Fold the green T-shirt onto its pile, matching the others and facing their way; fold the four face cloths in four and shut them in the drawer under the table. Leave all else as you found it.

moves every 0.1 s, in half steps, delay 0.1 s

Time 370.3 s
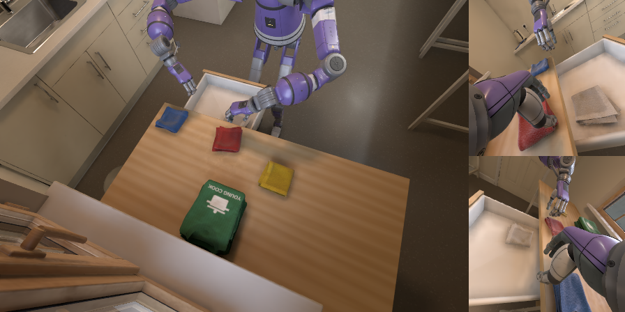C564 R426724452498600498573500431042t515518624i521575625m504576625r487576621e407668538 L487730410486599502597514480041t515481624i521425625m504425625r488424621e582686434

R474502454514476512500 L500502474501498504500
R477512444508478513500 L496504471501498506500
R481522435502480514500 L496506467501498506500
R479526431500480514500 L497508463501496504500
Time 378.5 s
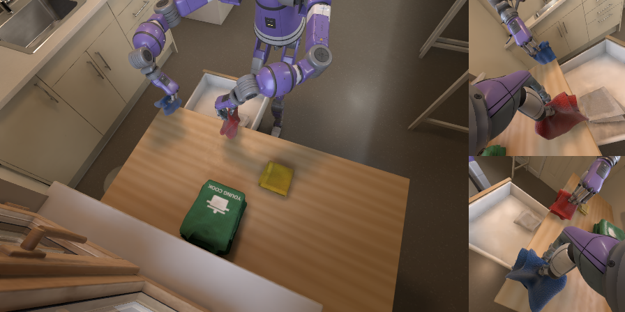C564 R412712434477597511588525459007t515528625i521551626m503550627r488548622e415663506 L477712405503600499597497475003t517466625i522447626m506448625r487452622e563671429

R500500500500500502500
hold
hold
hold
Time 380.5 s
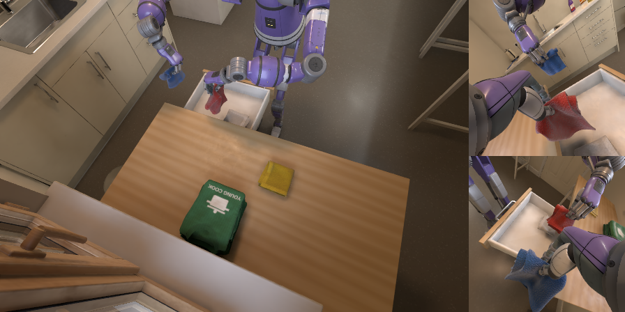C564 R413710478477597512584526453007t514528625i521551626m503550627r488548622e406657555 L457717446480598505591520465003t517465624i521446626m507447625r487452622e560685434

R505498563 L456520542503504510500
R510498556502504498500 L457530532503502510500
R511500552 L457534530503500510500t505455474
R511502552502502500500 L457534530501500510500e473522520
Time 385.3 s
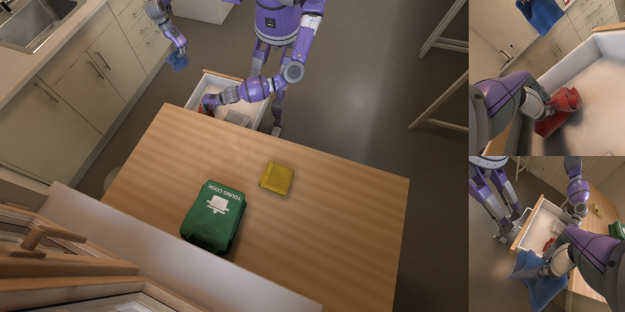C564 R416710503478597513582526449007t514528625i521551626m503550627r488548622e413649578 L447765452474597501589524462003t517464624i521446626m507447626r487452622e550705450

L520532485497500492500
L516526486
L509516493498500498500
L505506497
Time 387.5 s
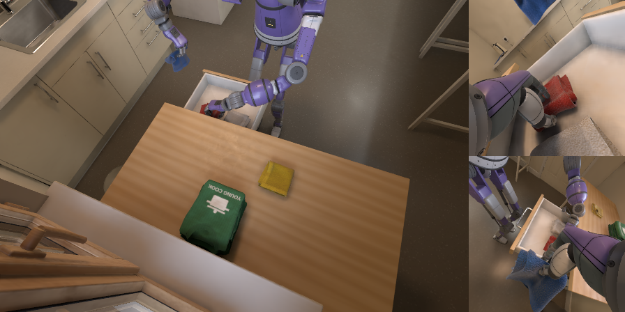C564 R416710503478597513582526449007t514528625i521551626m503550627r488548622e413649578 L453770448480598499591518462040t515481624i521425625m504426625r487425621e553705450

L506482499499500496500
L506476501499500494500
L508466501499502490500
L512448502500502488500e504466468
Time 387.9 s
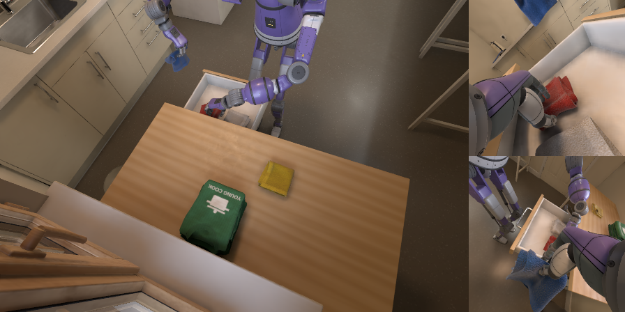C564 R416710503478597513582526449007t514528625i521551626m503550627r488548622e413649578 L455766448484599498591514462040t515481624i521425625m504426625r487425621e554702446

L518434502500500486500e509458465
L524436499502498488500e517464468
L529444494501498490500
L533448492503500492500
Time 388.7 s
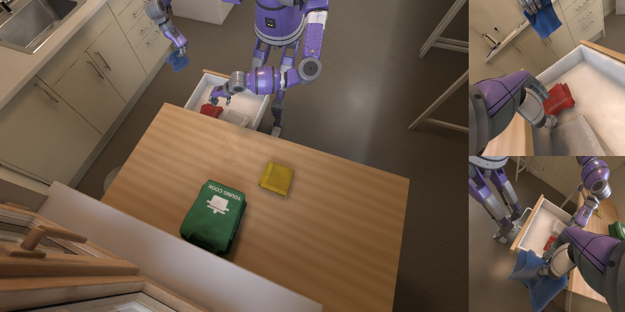C564 R416710503478597513582526449007t514528625i521551626m503550627r488548622e413649578 L467741446498600499593501462040t515481624i521425625m504426625r487425621e563689435

hold
hold
hold
hold
R522506489503498506500 L523488491
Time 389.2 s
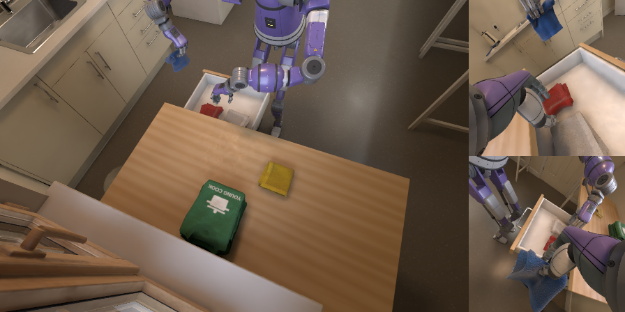C564 R416710503478597513582526449007t514528625i521551626m503550627r488548622e413649578 L469739446500600499593500463040t515481624i521425625m504426625r487425621e564688435

R543514478507494511500 L547474482502498500500
R554516471508492513500 L558470476
R554514471508494513500 L558470478500498500500
R552516473508494515500 L557470480500496500500e558474492
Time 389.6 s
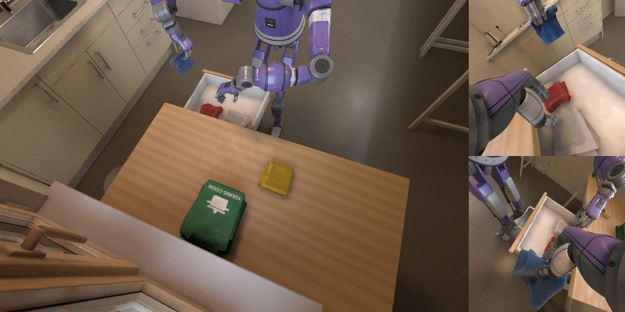C564 R424712499471594516582533453007t514528625i521550626m503550627r488548622e411651572 L477734443500600500593500464040t515481624i521425625m504426625r487425621e572686433

R550518475506492515500 L555472479
R550526475506492513500 L554474477500496498500
R548538474508494513500 L552476477500494498500
R546542474506494513500i496471484 L547478478500494500500
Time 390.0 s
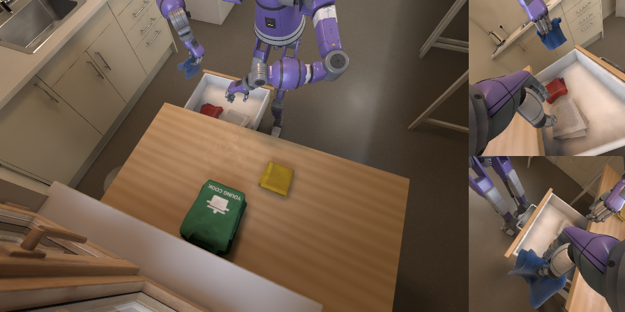C564 R436717493459589520580545461007t515528625i521550626m503549626r488548622e406659555 L491727437500600500594500467040t515481624i521425625m504426625r487425621e587680433

R548544476506494515500 L547478478500494500500
R546542476506494515500 L547476478500494500500
R543540478506494513500 L545478480500494500500
R526524485503496508500t507554472 L528488488
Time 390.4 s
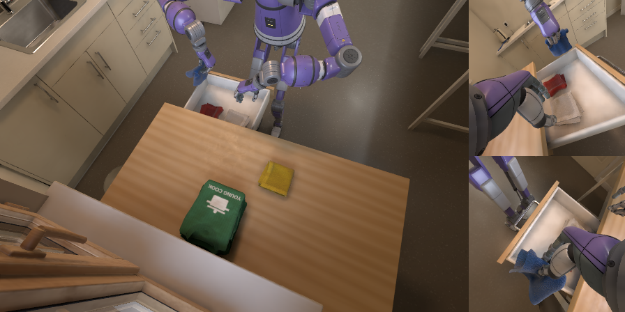C564 R445727487449583522576555467007t515527626i521549625m503549626r488548622e407668539 L501722433499600499596500472040t515481624i521425625m504426625r487425621e597677434

hold
L500500500
hold
hold
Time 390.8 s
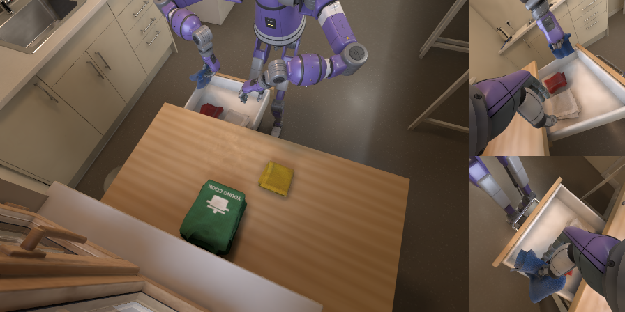C564 R447729486447582522575557468007t515527626i521549625m503549626r488548622e407669537 L503721432500600500596500472040t515481624i521425625m504426625r487425621e599677435

hold
hold
hold
hold
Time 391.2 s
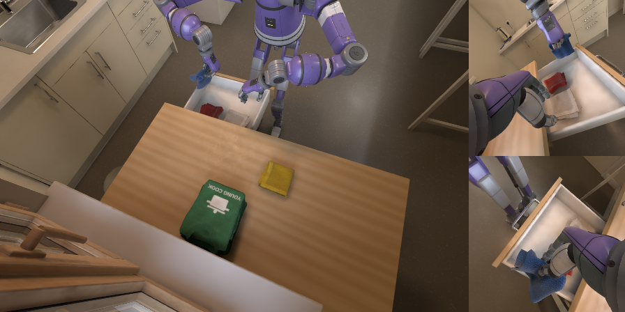C564 R447729486447582522575557468007t515527626i521549625m503549626r488548622e407669537 L503721432500600500596500472040t515481624i521425625m504426625r487425621e598677435

hold
hold
hold
hold
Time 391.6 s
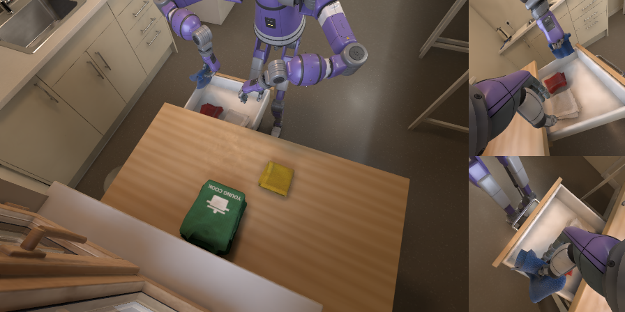C564 R447729486447582522575557468007t515527626i521549625m503549626r488548622e407669537 L503721432500600500596500472040t515481624i521425625m504426625r487425621e598677435

hold
hold
hold
hold
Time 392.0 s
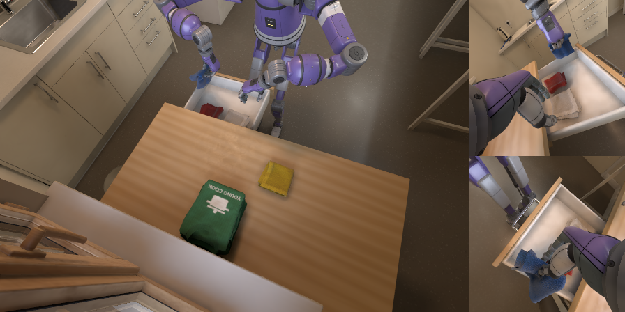C564 R447729486447582522575557468007t515527626i521549625m503549626r488548622e407669537 L503721432500600500596500472040t515481624i521425625m504426625r487425621e598677435

R498520498
R497538495500502498500
R497546495499502496500e501508504
R496546497499502496500
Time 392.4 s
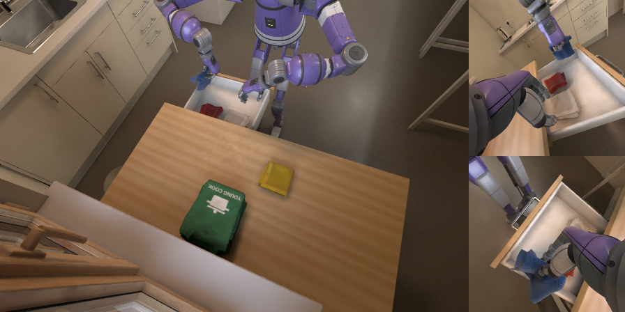C564 R447734486448583522576556467007t515527626i521549625m503549626r488548622e407671537 L503721432500600500596500472040t515481624i521425625m504426625r487425621e598677435

R492550499498502498500
R492554503
R496552501
R504546499
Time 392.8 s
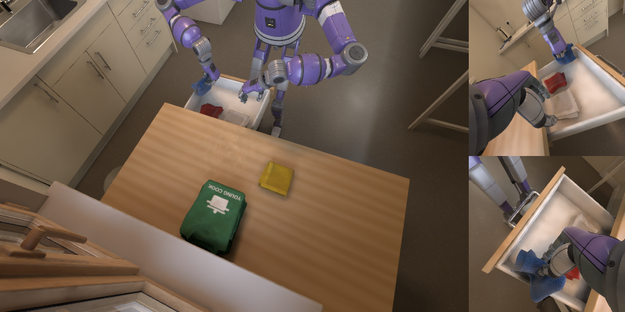C564 R445745486450584522576555466007t515527626i521549625m503549626r488548622e408674538 L503721432500600500596500472040t515481624i521425625m504426625r487425621e598677435

R517540494
R525536491
R532534490
R536532489
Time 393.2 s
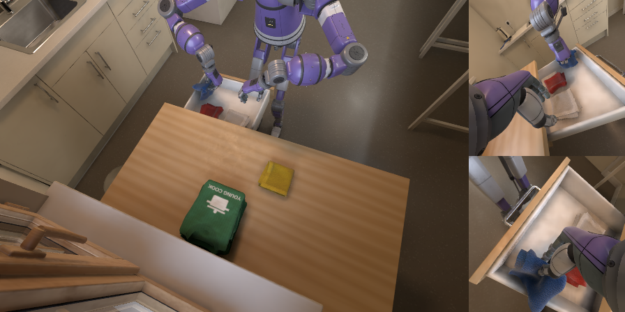C564 R449754484450584522577555466007t515527626i521549625m503549626r488548622e411680534 L503721432500600499596500472040t515481624i521425625m504426625r487425621e598677435

R538530487e515524468
R538532487e515524466
R538532487
R538536487
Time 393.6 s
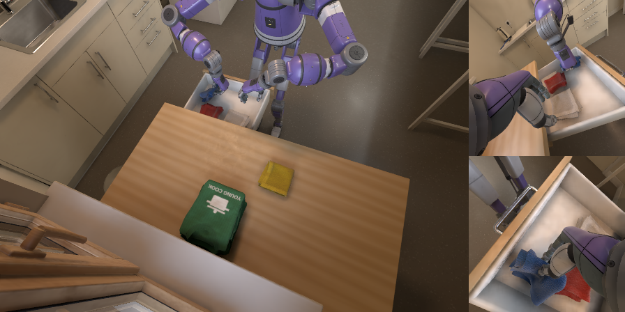C564 R458761482450584522576555466007t515527626i521549625m503549626r488548622e414686527 L503721432500600500596500472040t515481624i521425625m504426625r487425621e598677435

R534534487
R532534490
R525530491
R521528495
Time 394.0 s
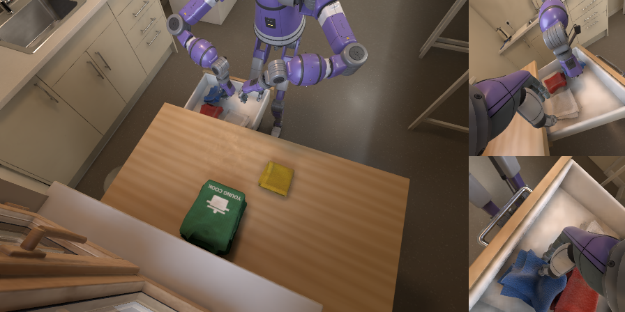C564 R465768479450584522576555466007t515527626i521549625m503549626r488548622e419692522 L503721432500600499596500472040t515481624i521425625m504426625r487425621e598677435

R513518496
hold
hold
hold
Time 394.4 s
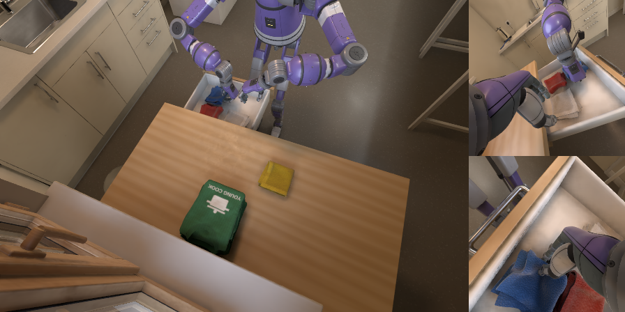C564 R467772478450584522577555466007t515527626i521549625m503549626r488548622e420694521 L503721432500600499596500472040t515481624i521425625m504426625r487425621e598677435

Rt506552473i496473485m502486491r500500499
Rt504538484i498487493m501497495r499508501
R502500500t501511496i500509499m500514500r499521502
Rt500493499i500520500m500517500r500521500
Rt500490499i501521499m501519499r501513499
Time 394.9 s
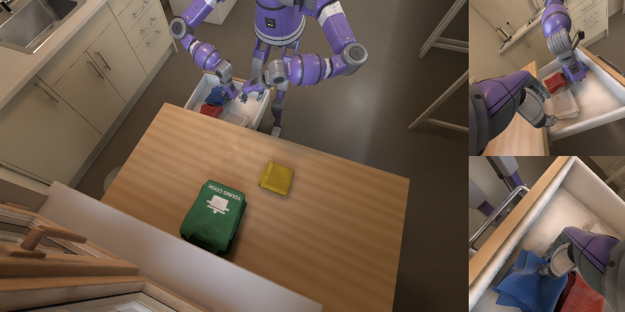C564 R467772479450584522577555466013t515531625i521558626m503559626r487562624e420694521 L503721432500600500596500472040t515481624i521425625m504426625r487425621e598677435

Rt500489499i500516498m501515498r501507498
Rt500495500i500506500m500506500r500504499
Rt500499500i500499500m500500501
Rt500501501
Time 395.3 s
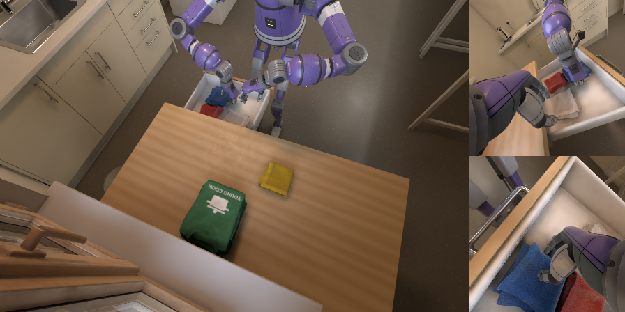C564 R467772479450584522576555466041t515520624i521576625m504575625r488572621e421694521 L503721432500600500596500472040t515481624i521425625m504426625r487425621e598677435

R502500498i500497500m500498500
Rt500501500
R506498497
R509494495
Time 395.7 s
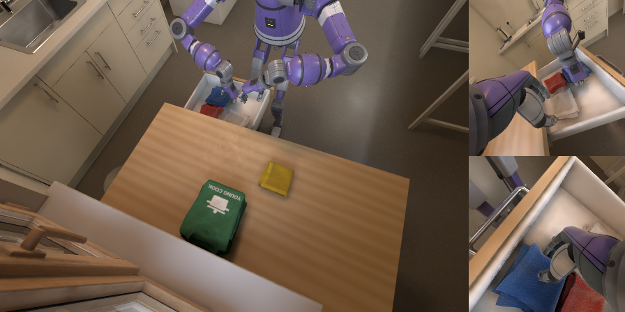C564 R468772478450584522576555466036t515521624i521572625m504573626r487573621e421694520 L503721432500600500596500472040t515481624i521425625m504426625r487425621e598677435

R513492494
R517490492500500498500
R521484491499500496500
R522476489495500491500
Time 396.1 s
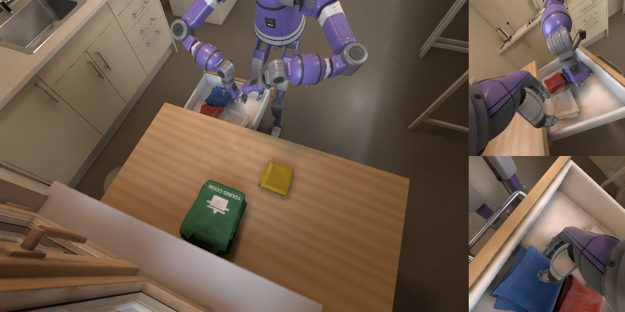C564 R471770477451584522577554466036t515521624i521572625m504572626r487573621e422695518 L503721432500600500596500472040t515481624i521425625m504426625r487425621e598677435

R516460486494500487500e488480500
R508442483494500485500e479470503
R497428477494500485500e475464509
R488422472492500485500e474460511
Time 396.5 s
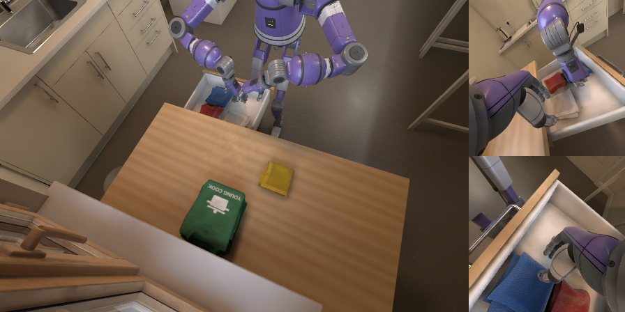C564 R474760473459589518582545464036t515521624i521572625m504572626r487573621e418689519 L503721432500600500596500472040t515481624i521425625m504426625r487425621e598677435

R484420472494500485500
R482424469496500485500
R479434463495504489500
R476444456495508491500
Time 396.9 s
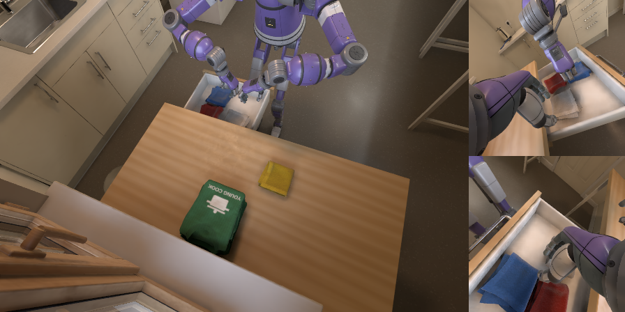C564 R471743466469594514586534462036t515521624i521572625m504572626r487573621e414682520 L503721432500600500596500472040t515481624i521425625m504426625r487425621e598677435

R474450454497510494500
R474450454497510494500
R474448454497510494500
R474448454497510494500
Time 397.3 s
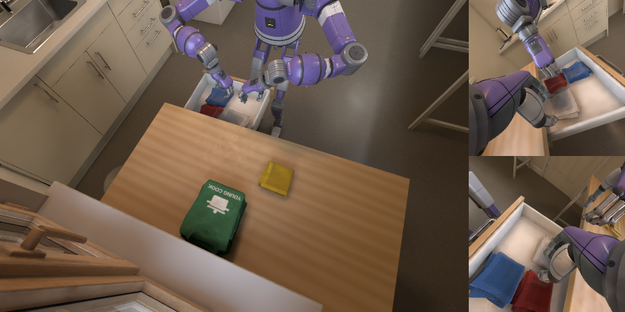C564 R466731457475596513585528455036t515521624i521572625m504572626r487573621e413677518 L503721432500600500596500472040t515481624i521425625m504426625r487425621e598677435

R476450454495508493500
R479454459497508494500
R489476478
R497492494498502500500
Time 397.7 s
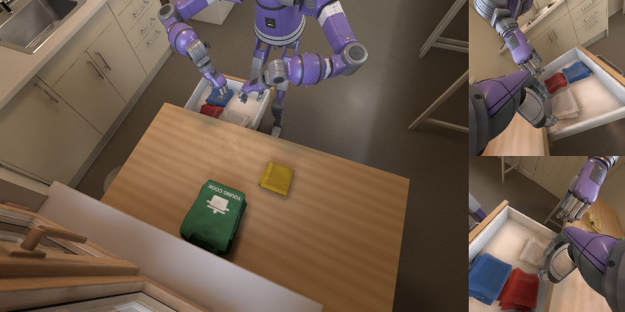C564 R461721447481597512583523449036t515521624i521572625m504572626r487573621e413674515 L503721432500600499596500472040t515481624i521425625m504426625r487425621e598677435

hold
hold
hold
B501502501
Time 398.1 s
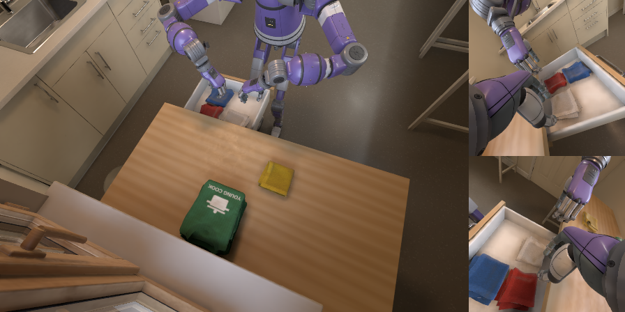C564 R461721447481597511583522448036t515521624i521572625m504572626r487573621e413674516 L503721432500600500596500472040t515481624i521425625m504426625r487425621e598677435

B502506502
B503510504
B504514505
B505518506
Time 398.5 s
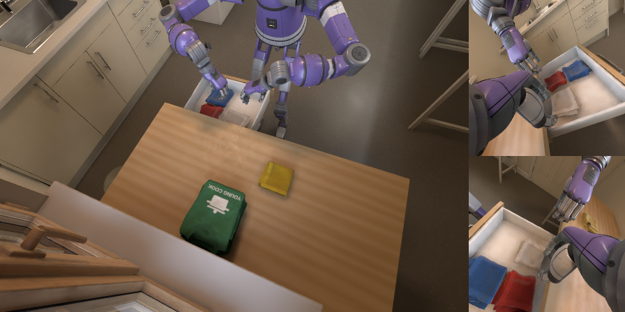C564 R465721444481597511583522449036t515521624i521572625m504572626r487573621e417674512 L507721429500600499596500473040t515481624i521425625m504426625r487425621e603677433

B506521507
B507524509
B508527510
B509529510
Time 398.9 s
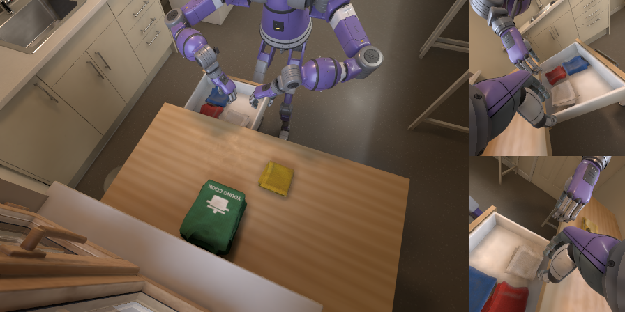C564 R476721436480597511584522451036t515521624i521572625m504572626r487573621e426674502 L519721421500600499597500476040t515481624i521425625m504426625r487425621e614677428

B509532511
B510534512
L502500500 B510536513
B510537513
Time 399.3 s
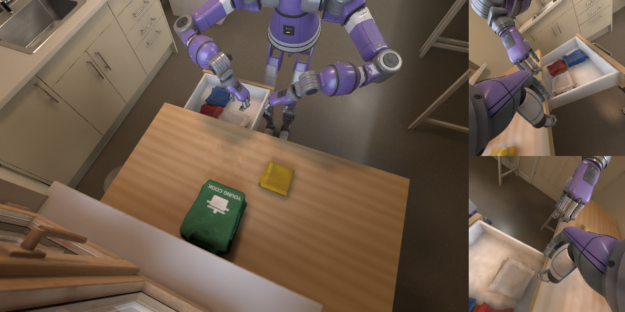C564 R489721425480597510586522454036t515521624i521572625m504572626r487573621e435674492 L532721412500600499598500479040t515481624i521425625m504426625r487425621e625677423

B511537513
B511538514
B511538514
B511538514
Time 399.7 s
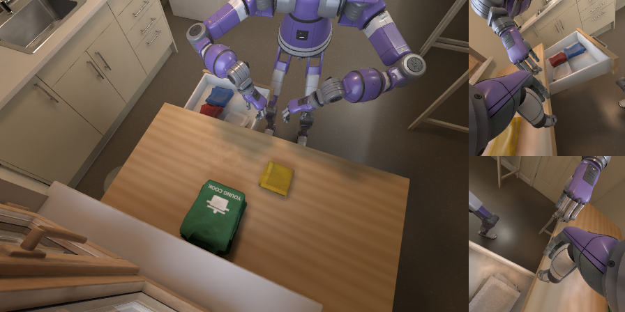C564 R510721411480597509588522458036t515521624i521572625m504572626r487573621e454674474 L553721400500600500599500483040t515481624i521425625m504426625r487425621e648677414

B511538513
B510537513
B510535513
B510534512
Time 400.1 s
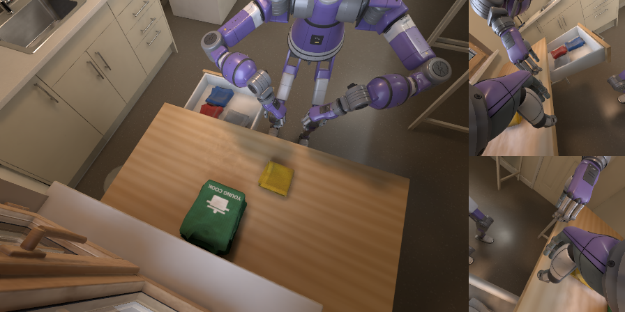C564 R528721400479597508590522462036t515521624i521572625m504572626r487573621e470674460 L572721391500600499599500488040t515481624i521425625m504426625r487425621e666677408

B509531511
B508528510
B507526510
B507524509
